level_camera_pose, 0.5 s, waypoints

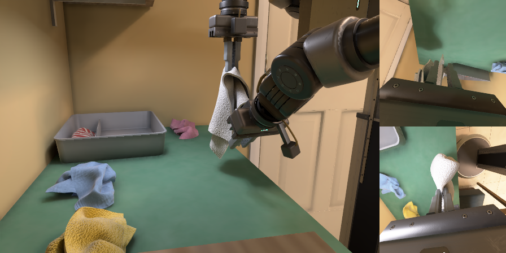R 106 20 710, 0 100 0, 97 0 25, 7. L 115 188 616, -25 67 70, -94 0 -34, 21. Base. Camera 301, 0 24 97, 100 0 0
R526505428500600500597500525007 L529547404475567570406500466021 B500500500

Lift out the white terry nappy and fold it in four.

R527505428500600500597500525005 L527550410475567570406500467021
